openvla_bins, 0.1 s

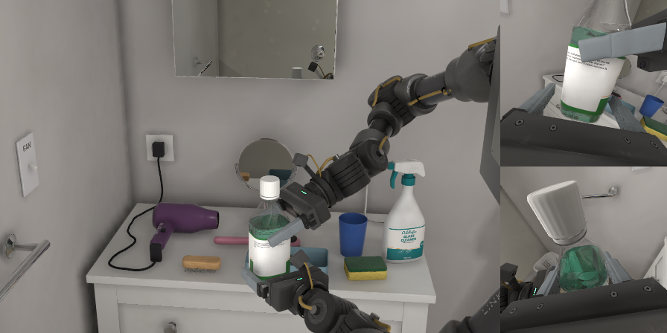R 28 126 1252, -81 52 -27, -47 -31 83, 68. L 41 199 1273, -47 -28 84, 88 -17 44, 101. Camera 800, 0 -94 -35

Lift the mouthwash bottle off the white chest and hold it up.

128 128 128 128 128 128 151 126 127 131 128 128 128 227
